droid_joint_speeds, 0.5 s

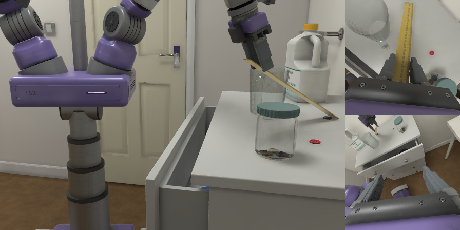R joints -9 20 -3 100 37 60 101, 456 -17 292, 4 77 -63, 92 -28 -28, 94. L joints 46 24 20 90 122 -65 107, 380 550 161, -14 40 -90, 94 33 0, 36. Torso joints 325. Camera 1184 319 246, -97 2 -26, 2 100 0

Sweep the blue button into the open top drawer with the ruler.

[0.00, 0.00, 0.00, 0.00, 0.00, 0.00, 0.00, 0.00, -0.07, -0.04, 0.17, 0.06, 0.11, -0.13, 0.12, 1.00, -0.001]
